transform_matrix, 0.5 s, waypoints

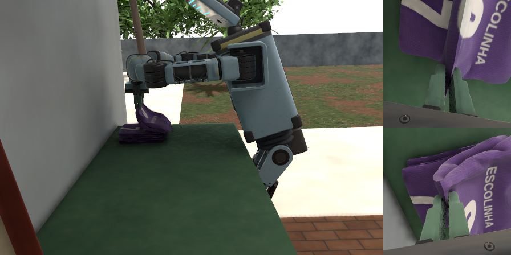R 576 -131 184, 3 9 -100, -98 -18 -4, 6. L 547 9 186, 6 -8 -99, -98 -17 -4, 7. Base. Camera 40 1605 539, 15 -95 -27, -99 -14 -3
right matrix: 0.183 -0.983 0.025 0.576 -0.980 -0.180 0.085 -0.131 -0.079 -0.040 -0.996 0.184; gripper: 0.006
left matrix: 0.167 -0.984 0.058 0.547 -0.982 -0.171 -0.084 0.009 0.093 -0.043 -0.995 0.186; gripper: 0.007
base: 0.000 0.000 0.000

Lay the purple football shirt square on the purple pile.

right matrix: 0.184 -0.981 0.055 0.622 -0.980 -0.179 0.086 -0.124 -0.074 -0.069 -0.995 0.140
left matrix: 0.161 -0.983 0.088 0.594 -0.982 -0.168 -0.081 0.016 0.094 -0.074 -0.993 0.140; gripper: 0.006
